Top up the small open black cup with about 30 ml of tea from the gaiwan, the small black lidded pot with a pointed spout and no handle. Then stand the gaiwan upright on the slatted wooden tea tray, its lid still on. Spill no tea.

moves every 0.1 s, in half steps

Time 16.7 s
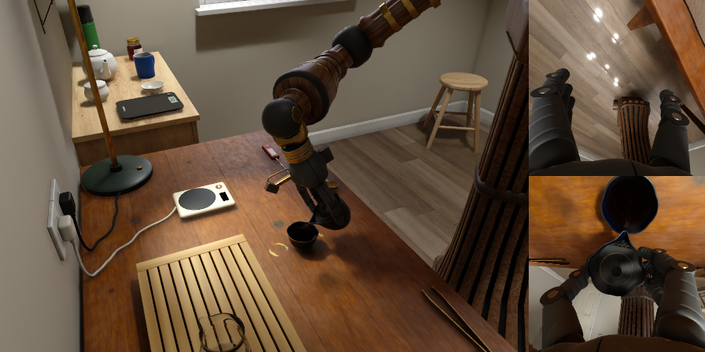C533 R530630420544590495470520593073t500453645i523537646m500544646r477537646e549565495 L663630286500600500408500538126t500576645i523426647m500426647r477426647e696558364

R496494500502500488500
R496494500502500490500
R496494500502500490500
R498496500500500492500
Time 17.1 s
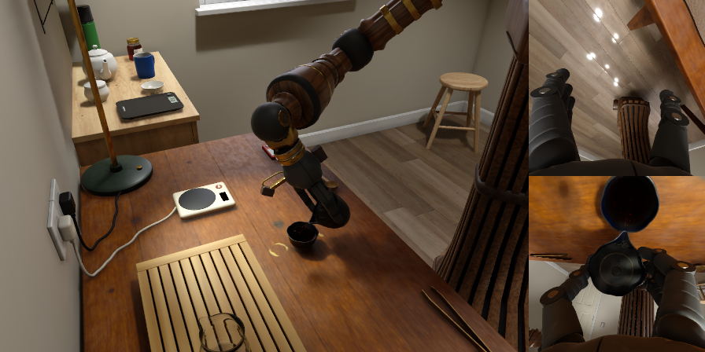C533 R529629420552585496472521593073t500453645i523537646m500544646r477537646e549565491 L663630286500600500408500538126t500576645i523426647m500426647r477426647e696558364

hold
hold
hold
hold
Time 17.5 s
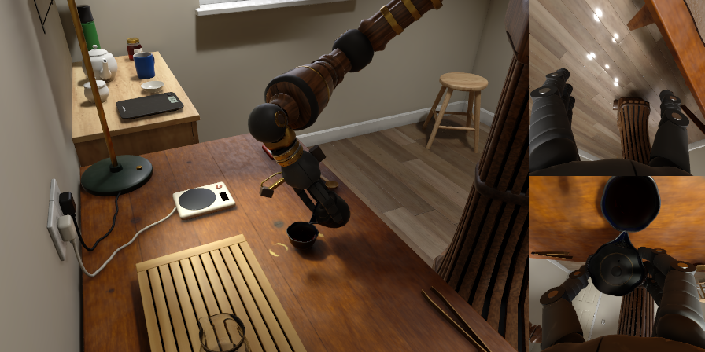C533 R529629420553585496472522593073t500453645i523537646m500544646r477537646e549565490 L663630286500600500408500538126t500576645i523426647m500426647r477426647e696558364

R500498500
hold
hold
hold
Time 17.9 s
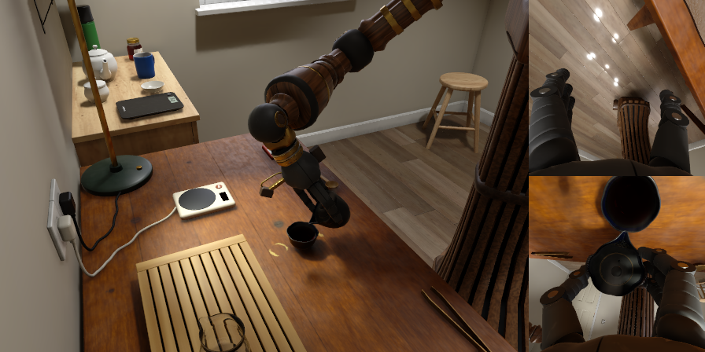C533 R529629420553585496472522593073t500453645i523537646m500544646r477537646e549565490 L663630286500600500408500538126t500576645i523426647m500426647r477426647e696558364

hold
hold
hold
hold
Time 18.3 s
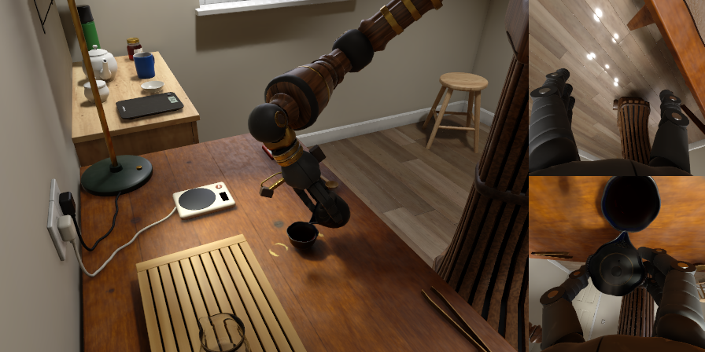C533 R529629420553585496472522593073t500453645i523537646m500544646r477537646e549565490 L663630286500600500408500538126t500576645i523426647m500426647r477426647e696558364

hold
R502498502500500506500
R504498502498500512500
R508500502497500522500
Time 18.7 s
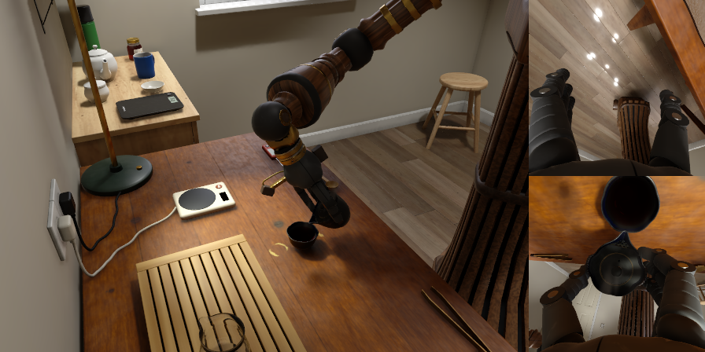C533 R529629420549587495471521593073t500453645i523537646m500544646r477537646e549565493 L663630286500600500408500538126t500576645i523426647m500426647r477426647e696558364

R510500502497500530500
R510498502495500532500
R508496500495500534500
R504494498497500534500
